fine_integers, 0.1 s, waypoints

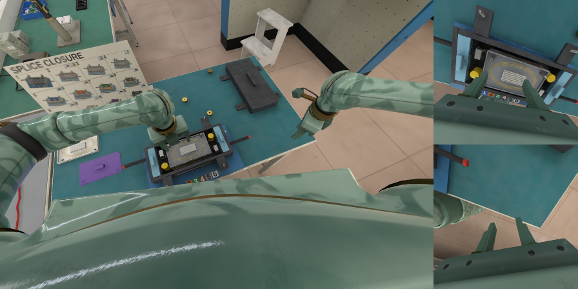R 332 -334 142, 1 1 -100, 77 -64 0, 42. L 339 116 125, 0 -1 -100, 35 -94 1, 74. Base. Camera 104 -7 615, 40 -4 -92, -10 -99 0
33180,-33414,14241,-28413,-13289,-269,4210,33900,11624,12542,30788,5632,28,7410,0,0,0

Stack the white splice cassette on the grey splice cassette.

33128,-33335,14201,-28384,-13344,-282,4210,35199,18969,13102,30122,8465,62,5410,0,13,-13
